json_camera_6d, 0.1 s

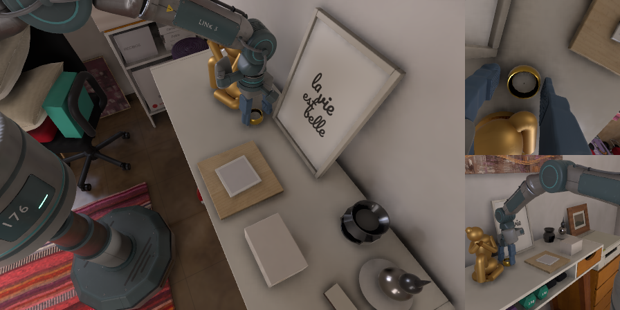R 45 -111 755, -3 59 81, -85 41 -33, 66. Camera 604, -7 -53 -84
{"arm": {"position": [0.045, -0.111, 0.755], "rotation": [0.530, 0.695, -0.486, -0.847, 0.415, -0.332], "gripper": 0.066}}

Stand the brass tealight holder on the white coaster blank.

{"arm": {"position": [0.047, -0.108, 0.760], "rotation": [0.530, 0.695, -0.486, -0.848, 0.415, -0.331], "gripper": 0.066}}
